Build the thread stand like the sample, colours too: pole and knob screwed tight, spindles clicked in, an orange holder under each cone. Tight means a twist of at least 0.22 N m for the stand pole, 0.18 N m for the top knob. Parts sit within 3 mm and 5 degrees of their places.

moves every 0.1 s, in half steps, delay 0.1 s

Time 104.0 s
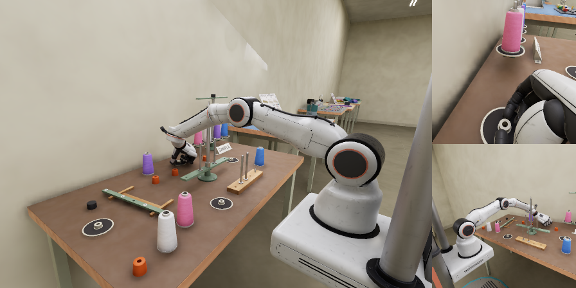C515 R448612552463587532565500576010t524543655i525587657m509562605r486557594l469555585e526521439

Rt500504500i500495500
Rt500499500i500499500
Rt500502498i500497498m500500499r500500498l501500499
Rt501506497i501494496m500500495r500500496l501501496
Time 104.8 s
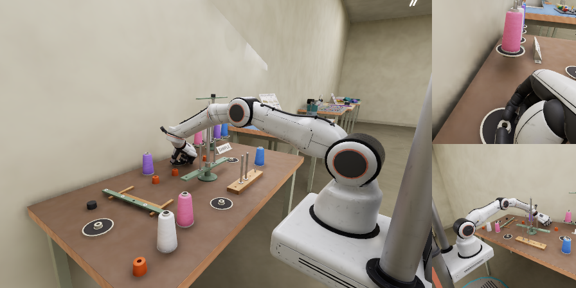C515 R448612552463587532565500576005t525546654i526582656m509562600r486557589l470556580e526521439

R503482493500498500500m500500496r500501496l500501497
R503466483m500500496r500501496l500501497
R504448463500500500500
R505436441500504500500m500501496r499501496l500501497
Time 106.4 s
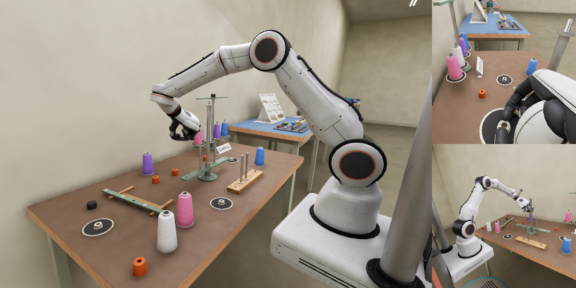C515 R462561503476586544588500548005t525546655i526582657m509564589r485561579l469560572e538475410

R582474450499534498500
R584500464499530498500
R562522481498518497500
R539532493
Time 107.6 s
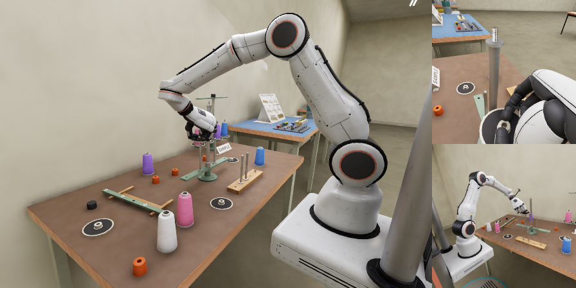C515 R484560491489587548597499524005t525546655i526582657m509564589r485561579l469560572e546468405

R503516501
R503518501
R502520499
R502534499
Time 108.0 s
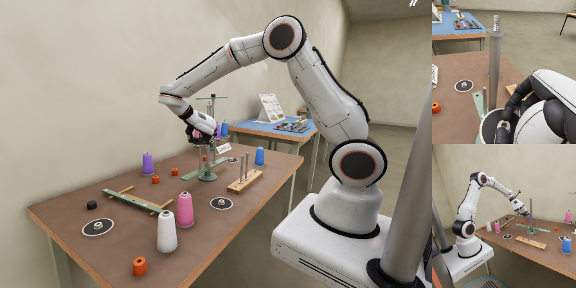C515 R485564491490588547597498524005t525546655i526582657m509564589r485561579l469560572e544469406

R503552498
R504564499
R504568499
R502570499
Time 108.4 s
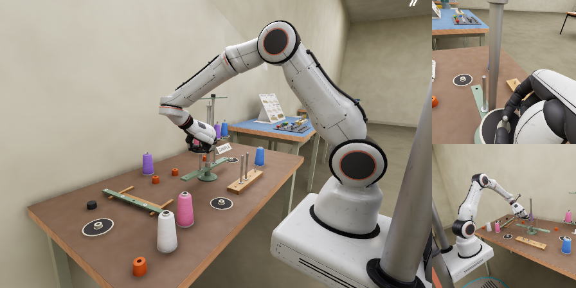C515 R485575491490588547597498524005t525546655i526582657m509564589r485561579l469560572e541472407

R502570499
R502564499
R503554498
R503534498
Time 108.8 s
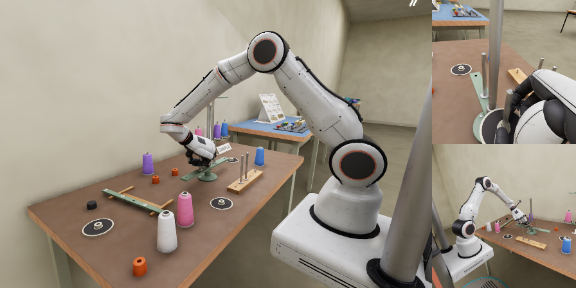C515 R485591491490588547597498524005t525546655i526582657m509564589r485561579l469560572e535478410

R503518501
R503506501
hold
hold
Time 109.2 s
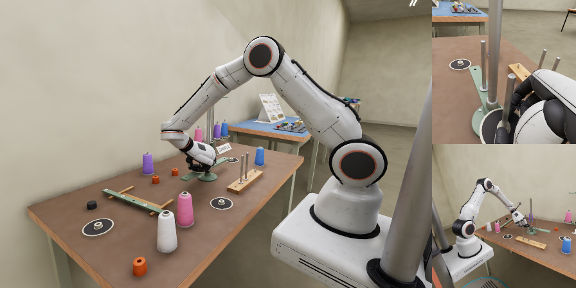C515 R485596491490587547597498524005t525546654i526582657m509564589r485561579l469560572e533480411

R503500501t500505499i500496498
Rt499500500i500499500
Rt500499500i500501500
R502498499t500498500i500502500
R502486499t500498500i500503500
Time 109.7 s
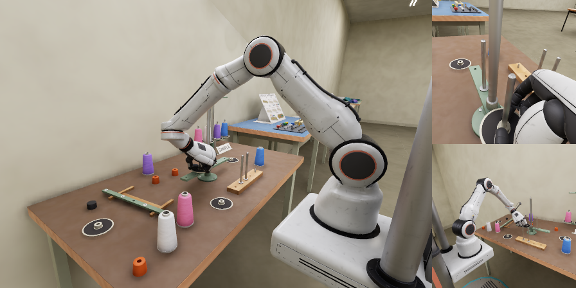C515 R485596491490588547597498524008t525544655i526583657m509564589r485561579l469560572e534480411

R503474498t500497500i500503500
R512460492498496501500t499492500i499510500m500499506r500498505l501497503
R524452481497492499500t499491501i498512499m500499508l500498503
R542442466499490498500t499495500m499501510r500497509l500499506
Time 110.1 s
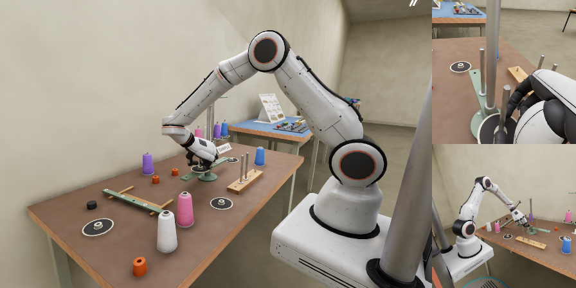C515 R486590490489588546597499526017t525538655i526591657m509563592r485560582l469558574e536477410

R559436455500488500500m499500509r500499506l501499504
R569432452500486500500t500501499m500499507r500500505l502497505
R575434458497484499500t500501500m500499505r500500503l501498504
R582436468496482498500r500500503l501499504
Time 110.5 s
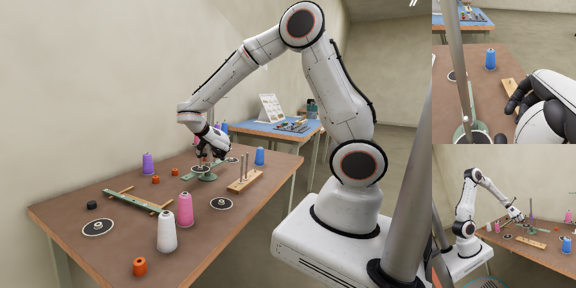C515 R501574479483588544592499538022t524536654i524597656m509562604r486558591l470555581e558460397

R588436480499480498500r500500503
R588442505499480498500r500499502l501500502
R585454531498480497500
R576472562498482497500
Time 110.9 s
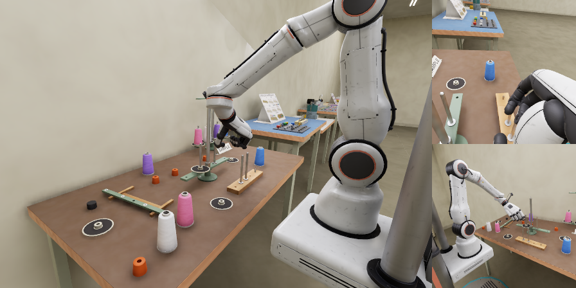C515 R519562479476589539585500553022t524536655i524597656m509562605r486557594l470555584e583453386

R563490585499486498500
R546508599499490498500
R530520601501494497500
R523530603
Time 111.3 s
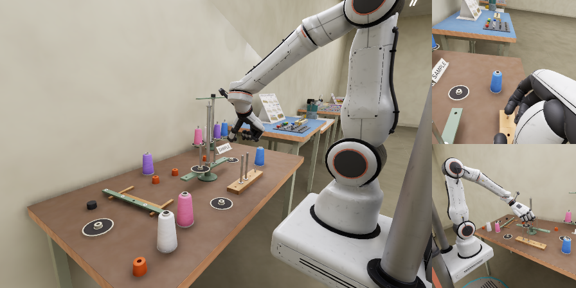C515 R529562496473590534579501561022t524536655i524597656m509562605r486557594l470555584e585453386

R517534602
R513538600
R510544600502502499500
R506548598502504499500
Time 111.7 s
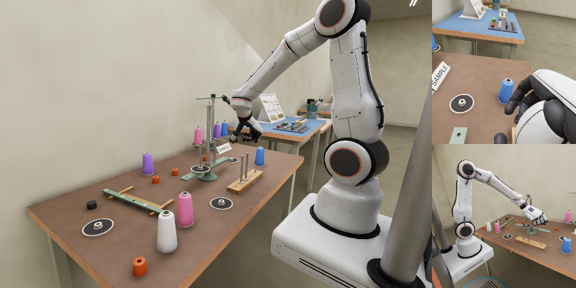C515 R532571518474590533579500561022t524536655i524597656m509562605r486557594l470555584e576456401

R504548597502506499500
R503552595502506499500
R501554594503506501500
R500556592503508501500
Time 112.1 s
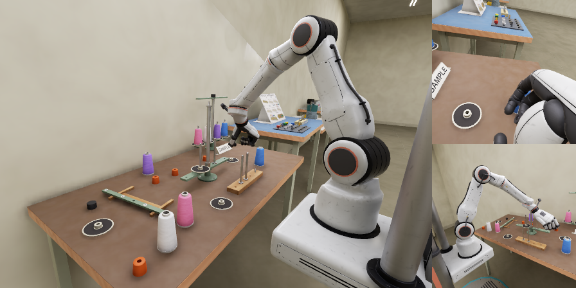C515 R533582539475591533581501559022t524536655i524597656m509562605r486557594l470555584e568464419

R499560590503508501500
R499562586503506501500
R500558578502504499500
R499548559
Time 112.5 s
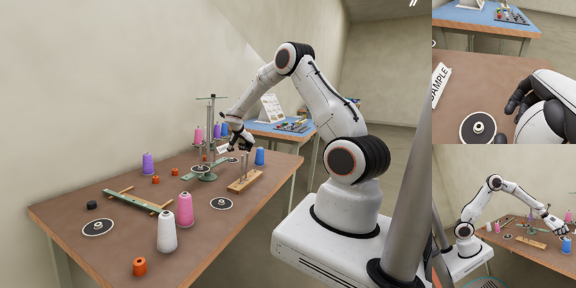C515 R533596560477591534583501555022t524536655i524597656m509562605r486557594l470555584e561481440

R498538540503500501500
R501520519
R501508504
hold
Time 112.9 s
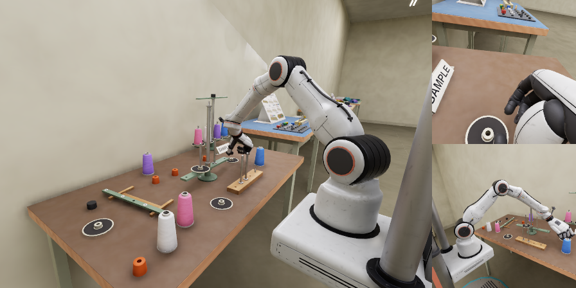C515 R532601566477591534583501556022t524536655i524597656m509562605r486557594l470555584e560486445

hold
hold
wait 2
R499498498
hold
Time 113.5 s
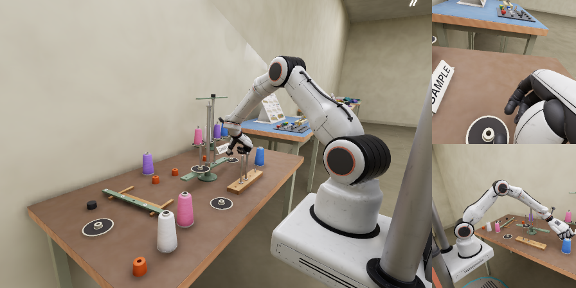C515 R532602566477591535583500555022t524536655i524597656m509562605r486557594l470555584e560487445

hold
hold
R491506508
R483518517500498500500
R478532518
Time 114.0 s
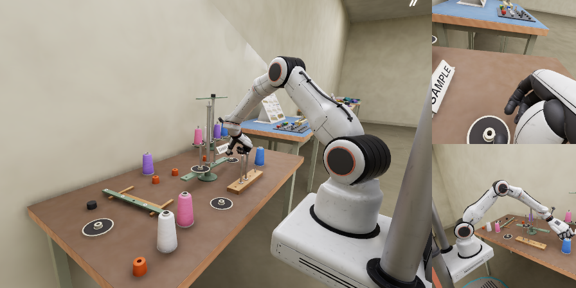C515 R531603567477591534583500556022t524536655i524597656m509562605r486557594l470555584e558490447

R481536515
R488534508502500499500
R497526502
R501514497
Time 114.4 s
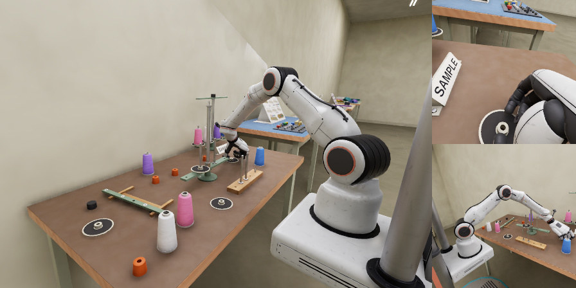C515 R527610570477591534583500556022t524536655i524597656m509562605r486557594l470555584e556495450

hold
hold
hold
R499498498t500503500i500498500
R499498498501500502500t500505500i500495500
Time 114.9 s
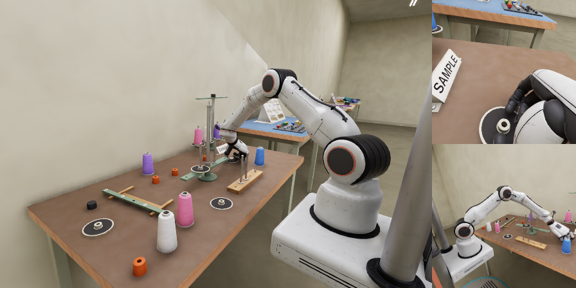C515 R527612570477591534583500556022t524536655i524597656m509562605r486557594l470555584e556496450

hold
Ri500495500
Rt500502500i500495500
hold
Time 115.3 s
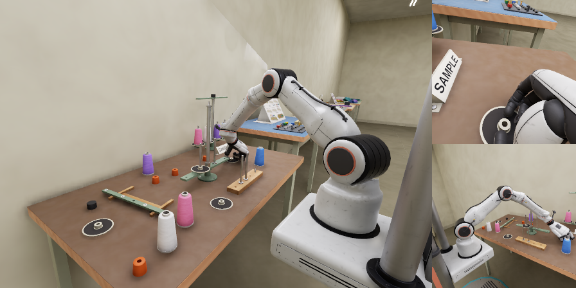C515 R527612570477591535583500556014t524541655i524592656m509562605r486557594l470555584e556496450

Rt500502500i500495500
Rt500503500i500495500
Rt500503500i501495500
Rt500504500i501495500
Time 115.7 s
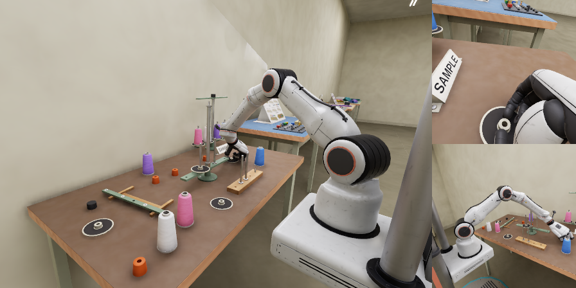C515 R527612570477591535583500556009t524544655i525586657m509562605r486557594l470555584e556496450

Rt500504500i500498500
Rt500502498i500497498r500500499
Rt501504497i501494496m500500496r500500496l500501497
Rt501507496i501491495l501501496
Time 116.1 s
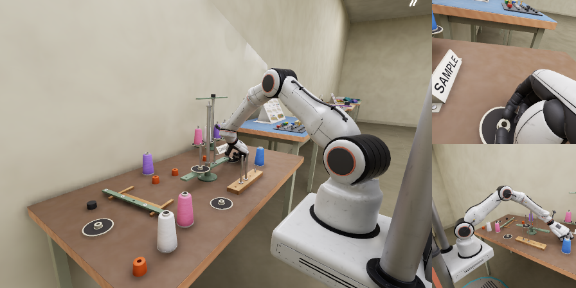C515 R527612570477591535583500556006t524546654i525585657m509562605r486557593l470555584e556496450

Rm500500495r500500496l501501496
Rt501508497i501492497m500500496r500500496l501501496
Rm500500496r500501496
Rt501509497m500500496r500501496l500501497
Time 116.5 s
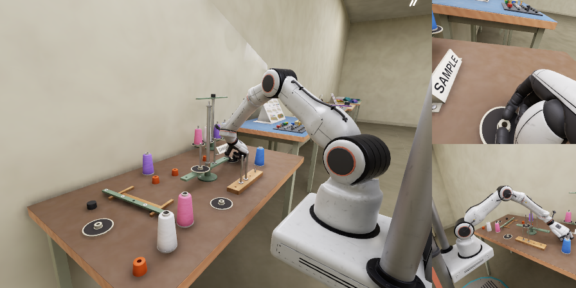C515 R527612570477591535583500556005t524546654i526583656m509562599r486557588l470556579e556496450

R500488500500498500500m500500496r500501496l500501497
R500474500500496500500t502509497m500500496r500501496l500501497
R499450496500488500500m500500496r500501496l500501497
R496430491500478500500m500501496r500501497
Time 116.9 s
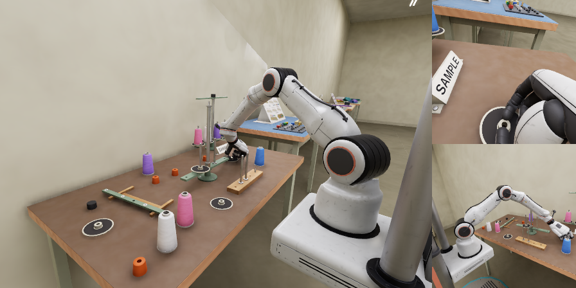C515 R527610570476591534582500557004t524547654i525583656m509562594r486558583l470558575e556495449

R490412482500470500500
R483406473500466500500m500502498r499502499l500501499
R476404465498464501500
R472404459498462501500
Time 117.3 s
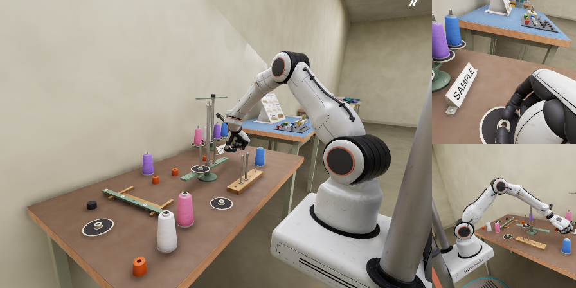C515 R524593566470591529568500573005t524547654i525583656m509564590r486559580l469559573e562482441

R469410456498462501500
R470416453498464501500
R470422450498464501500
R472432449498464501500
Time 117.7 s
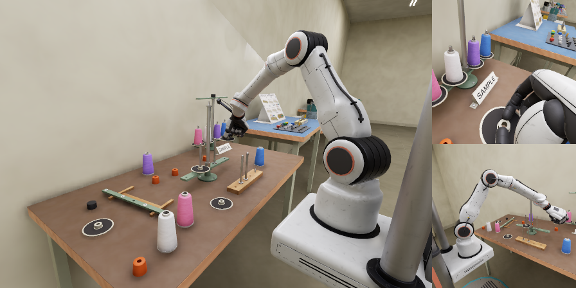C515 R516571555462591518543500590006t524547654i525583656m509565589r485560580l469560572e570467426

R473440446498466501500
R473444443498466501500
R472448439498464501500
R471452430497464502500
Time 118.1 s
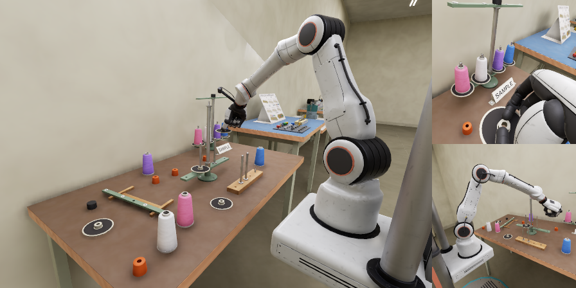C515 R511560544460591509522500598006t524547654i525583656m509565589r485560580l469560572e574462419

R468460422497464502500
R465478415497462502500
R466498412497460502500
R473520429497462502500
